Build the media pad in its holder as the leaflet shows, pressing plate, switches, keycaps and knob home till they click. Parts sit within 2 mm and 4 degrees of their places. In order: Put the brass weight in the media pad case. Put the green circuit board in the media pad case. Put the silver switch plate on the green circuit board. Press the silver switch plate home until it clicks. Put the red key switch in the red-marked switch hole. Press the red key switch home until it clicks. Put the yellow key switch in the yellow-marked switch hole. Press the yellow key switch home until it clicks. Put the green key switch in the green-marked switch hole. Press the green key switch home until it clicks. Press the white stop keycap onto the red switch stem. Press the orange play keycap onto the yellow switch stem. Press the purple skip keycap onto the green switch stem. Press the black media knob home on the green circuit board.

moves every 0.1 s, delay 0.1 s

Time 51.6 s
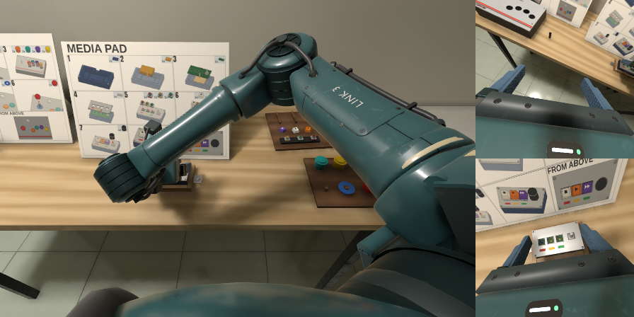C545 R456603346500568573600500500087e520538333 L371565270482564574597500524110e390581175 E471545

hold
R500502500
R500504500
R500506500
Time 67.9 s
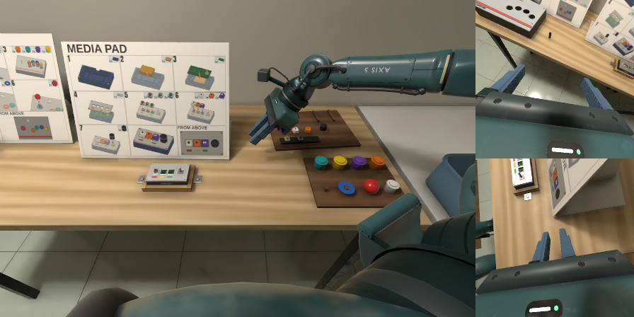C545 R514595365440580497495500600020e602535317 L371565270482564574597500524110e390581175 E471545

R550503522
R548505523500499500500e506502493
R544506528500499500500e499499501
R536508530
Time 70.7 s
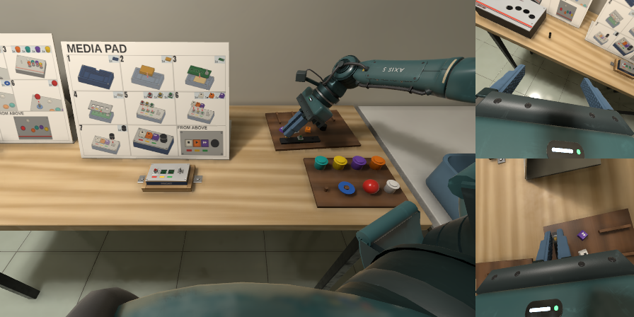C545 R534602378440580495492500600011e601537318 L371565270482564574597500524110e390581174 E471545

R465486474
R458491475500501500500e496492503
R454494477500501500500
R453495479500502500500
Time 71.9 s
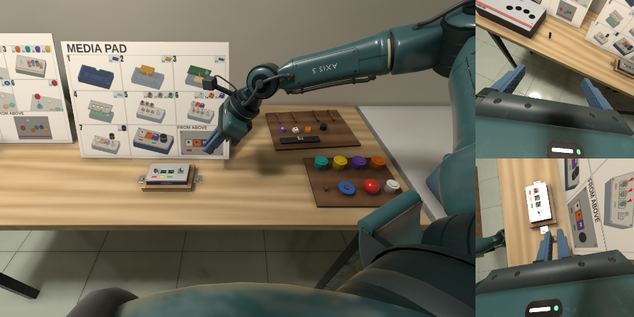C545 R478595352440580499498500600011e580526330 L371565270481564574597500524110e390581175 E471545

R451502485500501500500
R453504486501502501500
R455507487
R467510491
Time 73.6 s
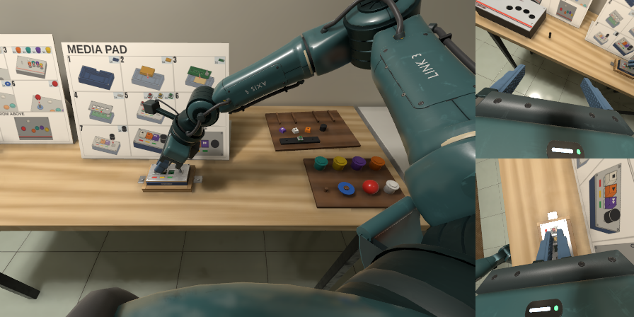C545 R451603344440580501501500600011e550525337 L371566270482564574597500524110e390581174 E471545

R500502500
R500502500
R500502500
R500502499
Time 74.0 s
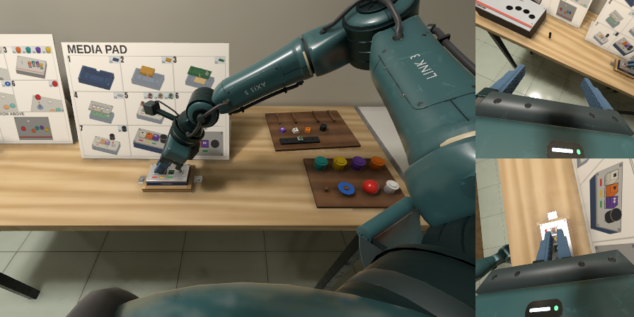C545 R451603344440580501500500600011e550525337 L371566270482564574597500524110e390581174 E471545

R499503499
hold
R500502500
hold
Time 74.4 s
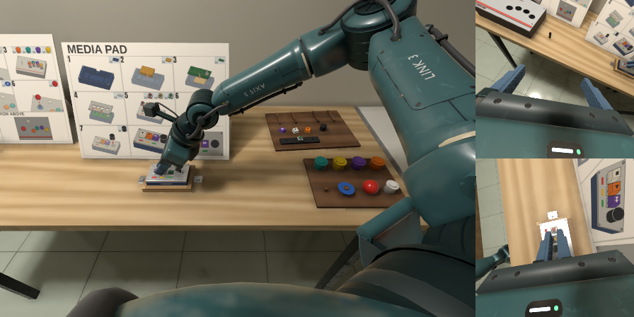C545 R451604344440580501500500600011e550525337 L371566270482564574597500524110e390581174 E471545

R500501500
hold
hold
R500501500500500500510
R500501500500500500508
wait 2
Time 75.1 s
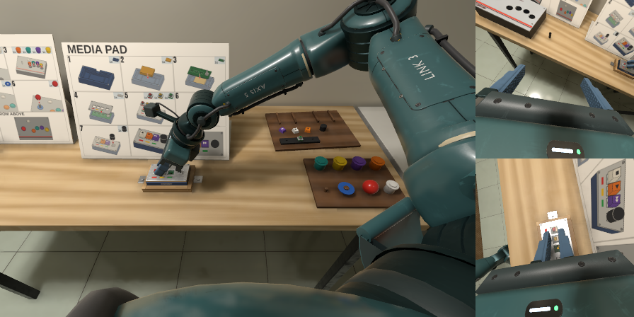C545 R451605344440580501501500600019e550525337 L371566270482564574597500524110e390581174 E471545

R499498500
R500496500
R500494500
R501494500
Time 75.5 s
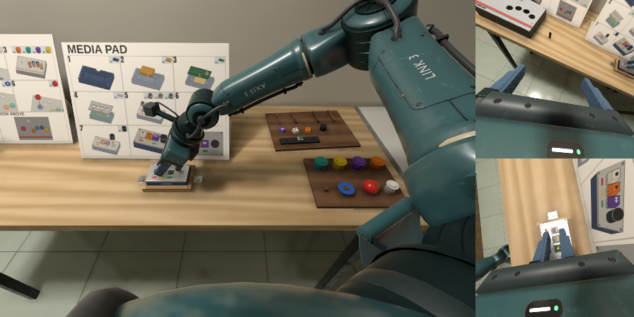C545 R451604344440580501501500600019e550525337 L371566270482564574597500524110e390581174 E471545

R501495501500500499500
hold
hold
hold
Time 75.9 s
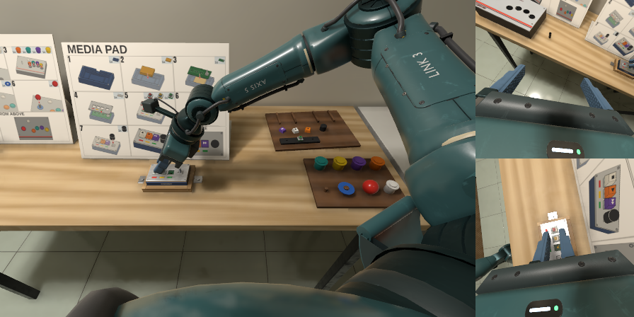C545 R451602344440580501501500600019e550524337 L371566270482564574597500524110e390581174 E471545

R500500500500500500490
hold
hold
hold
R499501500
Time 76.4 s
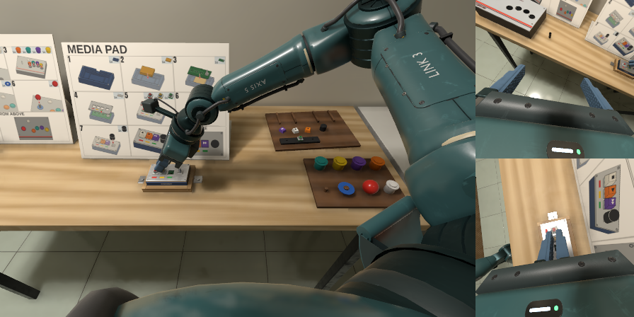C545 R451602344440580501501500600007e550524337 L371566270482564574597500524110e390581174 E471545

R499503500
R500505499
R500507499
R500507500
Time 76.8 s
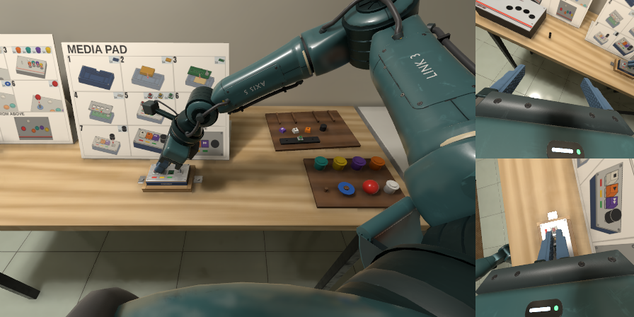C545 R451603344440580501501500600007e550525337 L371566270482564574597500524110e390581174 E471545

R500510500
R500511500
hold
R500506499499500499500
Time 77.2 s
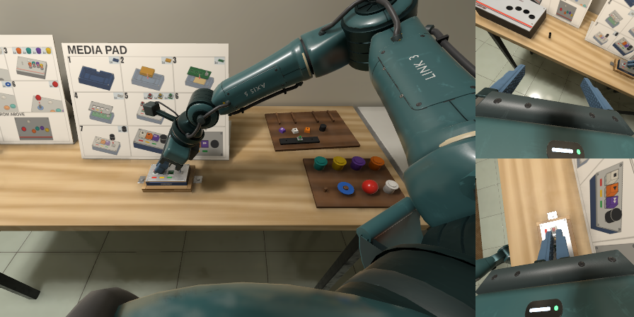C545 R450604345439579501501499600007e550525338 L371566270481564574597500524110e390581175 E471545

R500500500
R500497499
R500496499
hold
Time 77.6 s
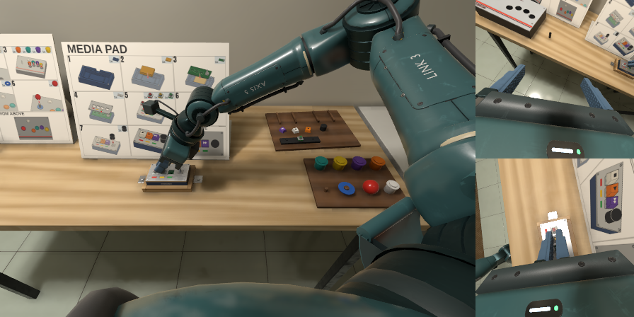C545 R451603344440580500501500600007e550525337 L371566270482564574597500524110e390581174 E471545

hold
R500500501
hold
hold
R500492500500500500512
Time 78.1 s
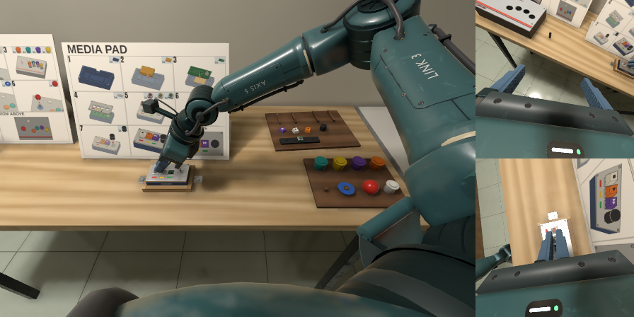C545 R451603344440580500501500600007e550525337 L371566270481564574597500524110e390581174 E471545

R502482501
R513473505
R526470509500499500500
R538474514
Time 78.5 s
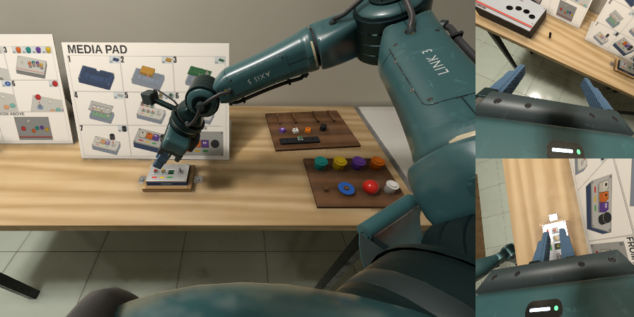C545 R453596345440580500501500600019e554522337 L371566270482564574597500524110e390581175 E471545

R546482517500499500500
R549488518500499500500
R550492519e544508485
R550495519499498500500e542509483
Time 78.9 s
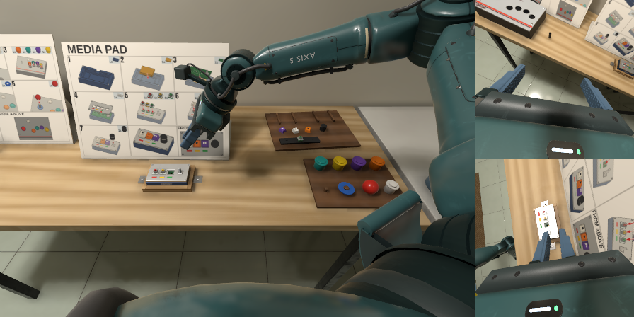C545 R474587353440580500499500600019e579524331 L371566270482564574597500524110e390581174 E471545

R551496519
R551498519
R551499518500499499500
R551501519500498499500
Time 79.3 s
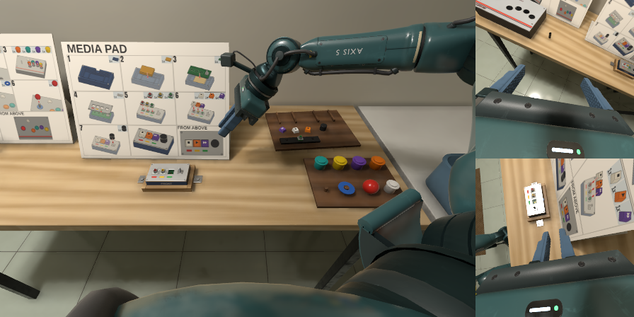C545 R492585360439580499498500600019e591528325 L371565270482564574597500524110e390581174 E471545

R551502519
R551503519
R550504519500499500500
R550506519
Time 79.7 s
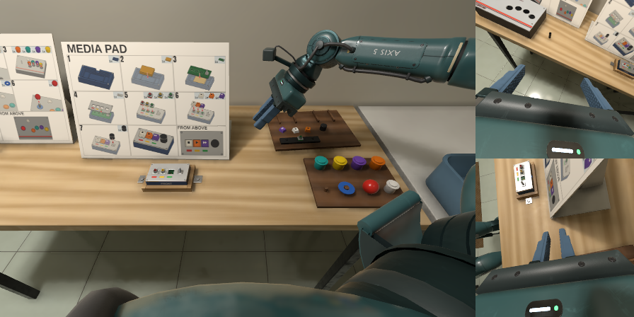C545 R514585368440580498496500600019e601533317 L371565270482564574597500524110e390581174 E471545

R550509519500499499500
R550512518500499499500
R548515518499498500500e502501496
R543523516
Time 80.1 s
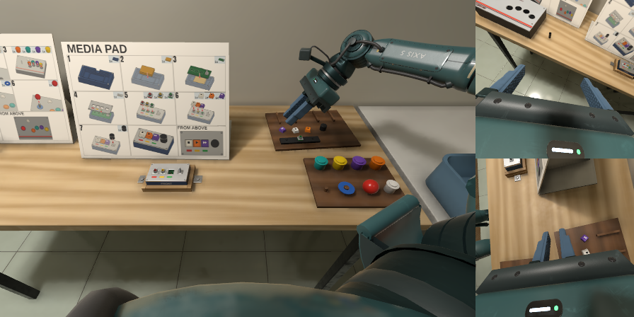C545 R535589376440580497494500600019e606537313 L371565270482564574597500524110e390581175 E471545

R535528513
R521528507
R507520502
R500511500
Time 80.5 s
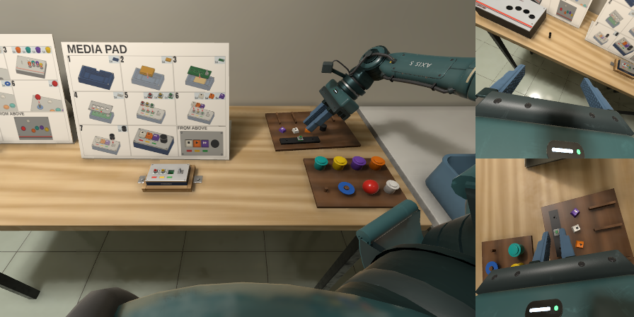C545 R550600381440580495493500600019e605538314 L371566270482564574597500524110e390581174 E471545

hold
hold
hold
R492502500
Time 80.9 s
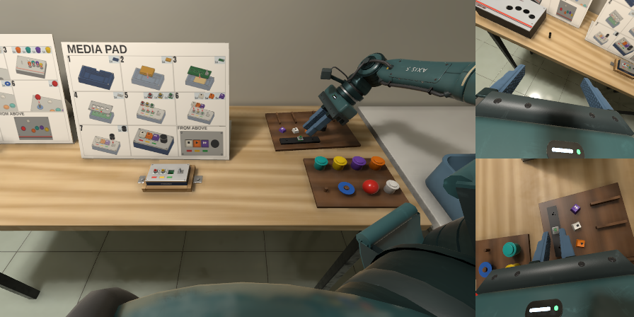C545 R550602381440580495493500600019e605538314 L371566270482564574597500524110e390581174 E471545

R486506500
R486510500
R492512499
R497510499
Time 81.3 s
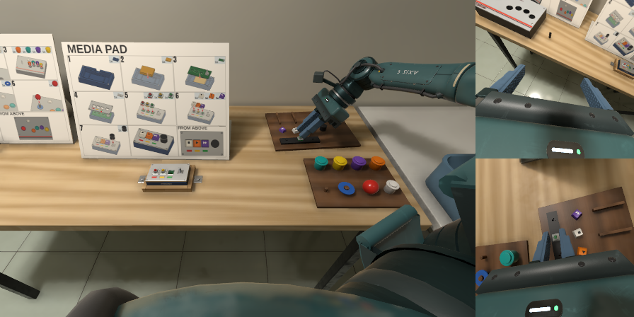C545 R546605381440580496493500600019e603539316 L371566270482564574597500524110e390581174 E471545

R499507500
R500504501
hold
hold
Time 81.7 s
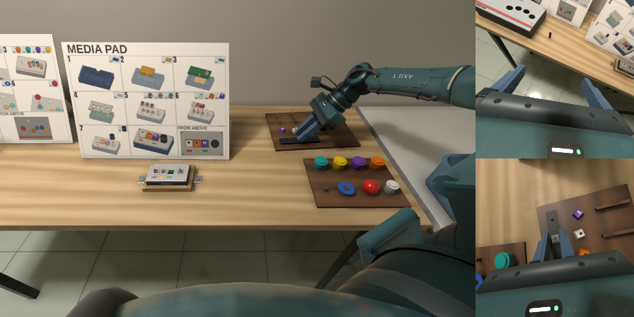C545 R545608381440580496493500600019e602539317 L371566270482564574597500524110e390581174 E471545

hold
R500500500500500499481
hold
hold
hold
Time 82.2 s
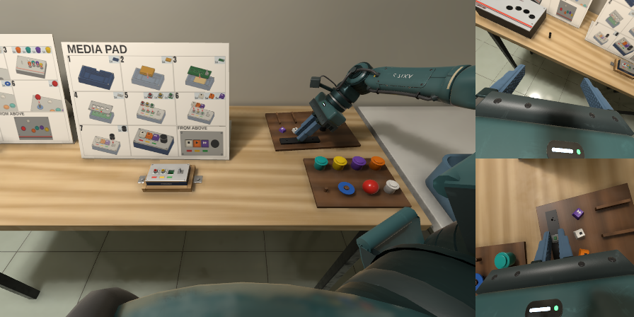C545 R545608381441580496493500600014e602539317 L371566270482564574597500524110e390581175 E471545

R500496500
R500488500
R493480497
R480476492
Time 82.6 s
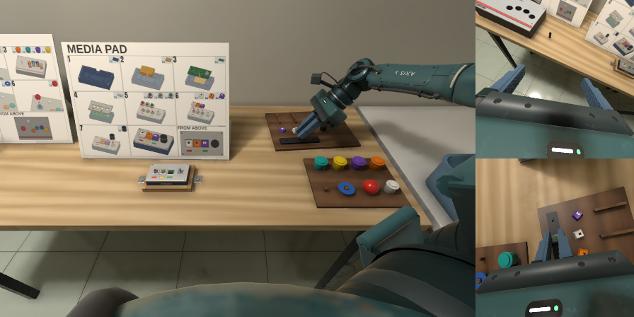C545 R545605381441580496493500600014e603539316 L371566270482564574597500524110e390581174 E471545

R466479486500501500500
R457486482e499493500
R452492481500501501500e494493505
R450494480501501501500e491492508
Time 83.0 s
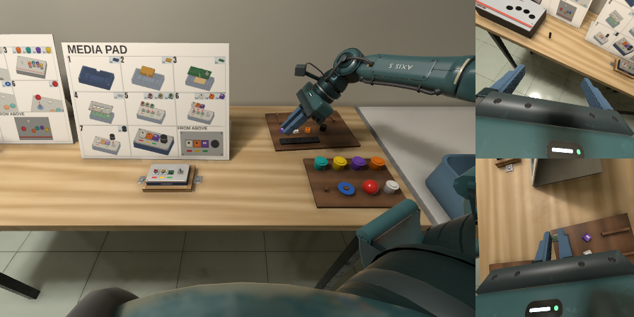C545 R528597374440580496494500600014e603536316 L371566270481564574597500524110e390581175 E471545

R450496480
R451496480500501501500
R451498480
R451499480500502500500
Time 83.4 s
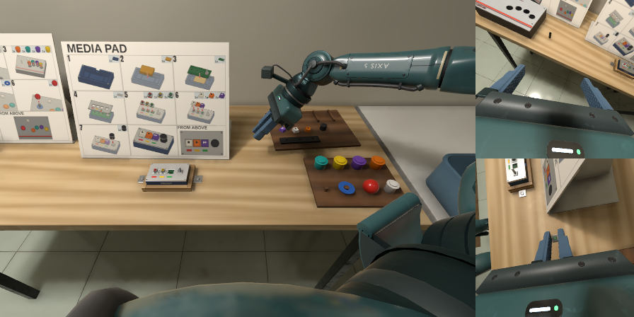C545 R509595366440580497496500600014e599533320 L371565270481564574597500524110e390581175 E471545

R451499479
R451499479e472487517
R451500480500501501500e465484518
R451500481500502501500e462486517
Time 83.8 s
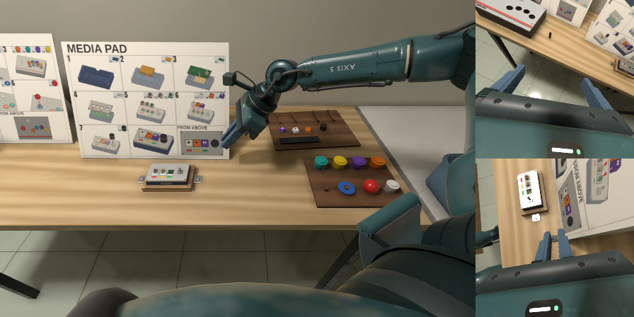C545 R488595358440580498497500600014e588530327 L371565270481564574597500524110e390581175 E471545

R451501480e460487515
R451502479500501500500
R452503481
R454506482500502500500
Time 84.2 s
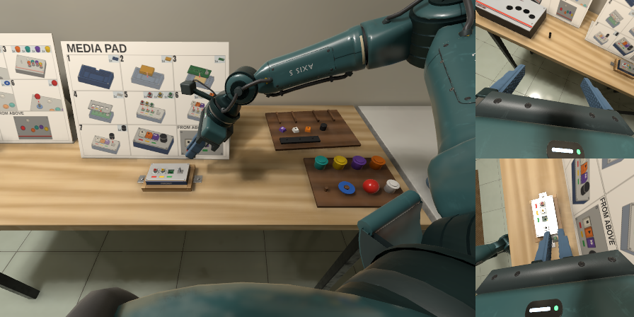C545 R465596348440580499499500600014e565522335 L371565270481564574597500524110e390581175 E471545

R466511485e465500506
R484515493e484511505
R497513499
R501508501
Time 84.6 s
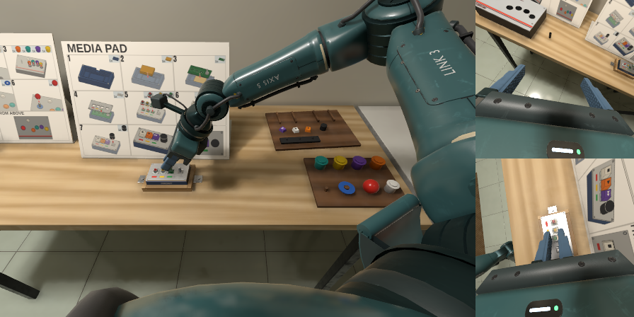C545 R456601344440580500500500600014e556523337 L371565270482564574597500524110e390581175 E471545

hold
R500501500
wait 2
R499501500
R498503500
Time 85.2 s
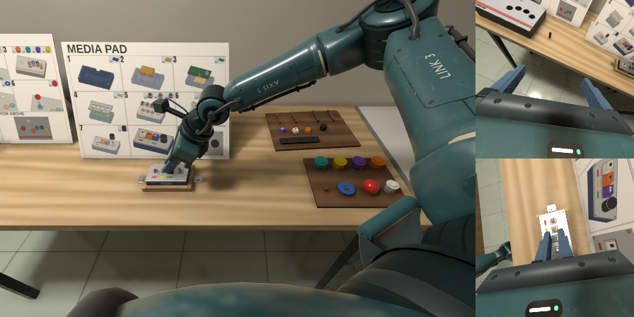C545 R456602344440580500501500600014e556525337 L371566270482564574597500524110e390581175 E471545

hold
R500502500
hold
R500502500
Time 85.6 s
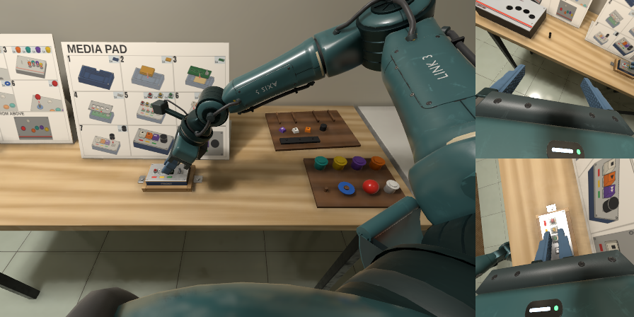C545 R455603344440580500501500600014e555525337 L371566270482564574597500524110e390581175 E471545

R500502500
R500502500
R500502500
R500503499
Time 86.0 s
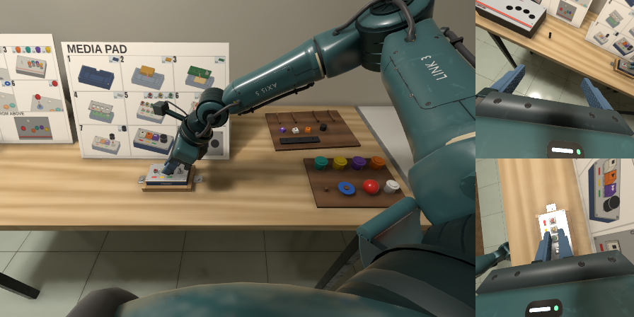C545 R455604344440580500501500600014e555526337 L371566270482564574597500524110e390581175 E471545

R500503499
hold
R500501500
R500501500
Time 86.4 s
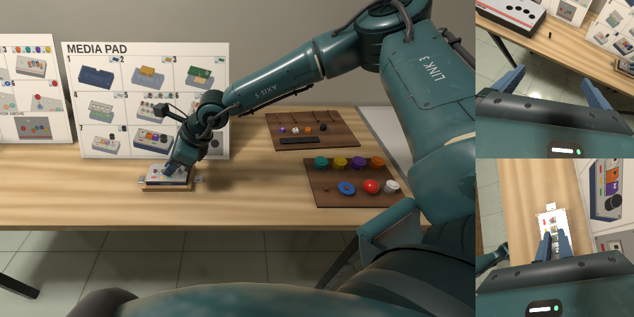C545 R455605344440580500501500600014e555526337 L371566270482564574597500524110e390581175 E471545

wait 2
R500501500500500500510
R500501500501500500505
hold
R500501500500500500500
hold
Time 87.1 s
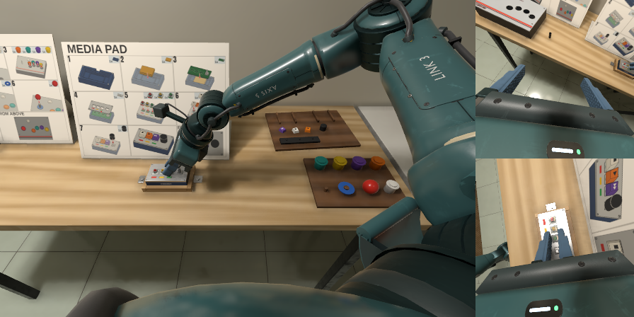C545 R455605344440580501501499600014e554526337 L371566270482564574597500524110e390581175 E471545

hold
R499499500
R499497500
R499494500
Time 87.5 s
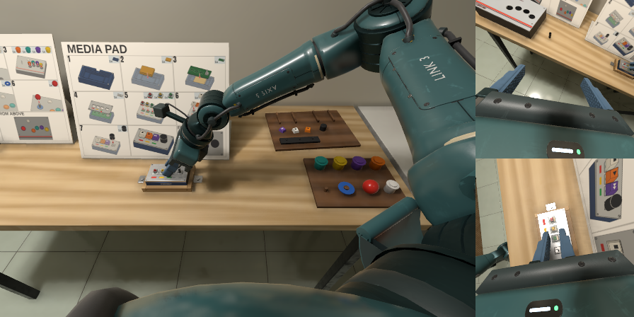C545 R455605344440580501501500600019e555526337 L371566270482564574597500524110e390581175 E471545

R500492500
R500493501
R500496501
hold
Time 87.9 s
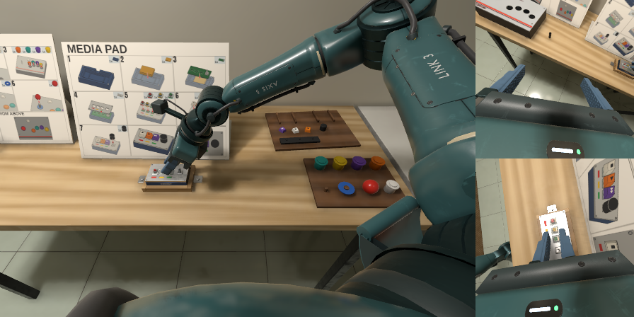C545 R455602344440580500501500600019e555525337 L371566270482564574597500524110e390581175 E471545

hold
R500500500500500500490
hold
hold
hold
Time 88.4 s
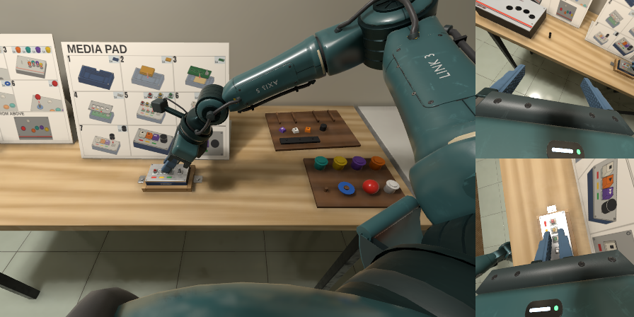C545 R455602344440580500501500600010e555525337 L371566270482564574597500524110e390581175 E471545

hold
R500502500
R500505500
R500507499
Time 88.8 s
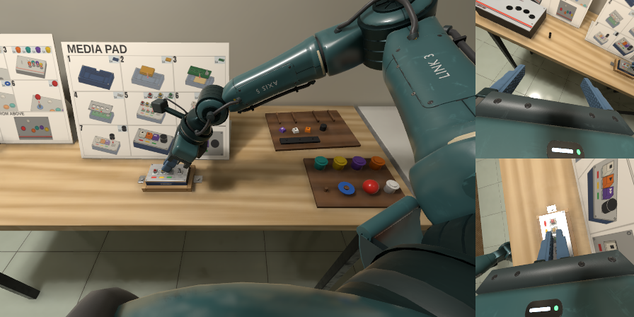C545 R455603344440580500501500600008e555525337 L371566270482564574597500524110e390581175 E471545

R500507499
R500509499
R500510499
R500510500
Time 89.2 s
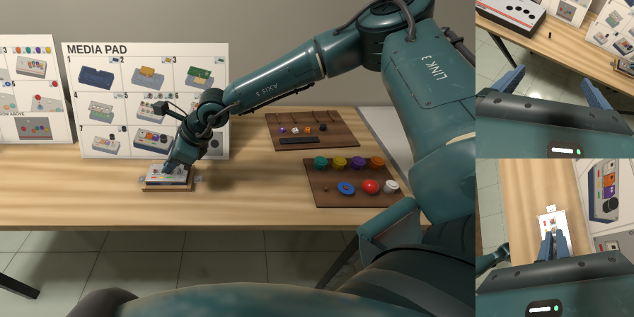C545 R455604344439579501501499600008e555526337 L371566270481564574597500524110e390581175 E471545

hold
R500503499
R500498499
R500496499
